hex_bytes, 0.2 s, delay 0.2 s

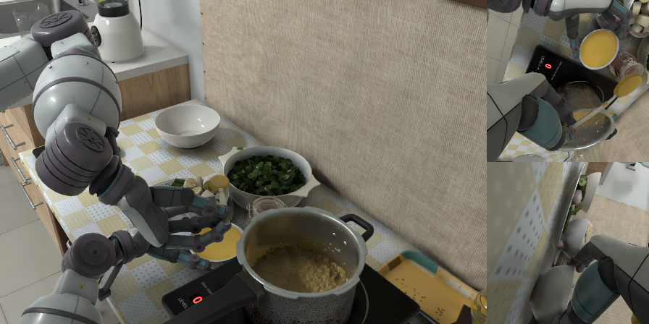R -85 705 748, 96 28 7, -6 -7 100, 113, tips 22 -11 153, 30 123 156, 6 123 155. L -39 516 600, 99 11 12, 10 -99 9, 0, tips 22 -48 153, 30 -65 155, 6 -64 154. Camera 768, 0 56 83, 100 0 0

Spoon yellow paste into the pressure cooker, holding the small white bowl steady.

8008008008008008002D78008008008008008008008008006268389748057FD7AAFF0800800800800800800800800800
